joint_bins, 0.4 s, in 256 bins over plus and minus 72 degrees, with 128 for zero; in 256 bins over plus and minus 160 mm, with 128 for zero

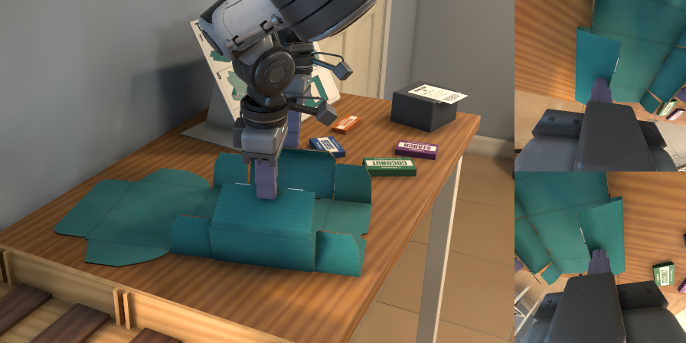R joints 44 32 -82 93 -64 -33 139, 367 -105 976, 1 14 -99, -4 -99 -14, 0. L joints 51 30 -90 91 -61 -29 138, 377 94 976, 0 -14 -99, -4 -99 14, 0. Torso joints 783. Base. Camera 220 1016 1457, 17 -89 -43, -98 -18 0

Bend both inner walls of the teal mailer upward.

132 139 129 138 115 127 135 14 135 139 126 137 116 127 134 3 128 128 128 128
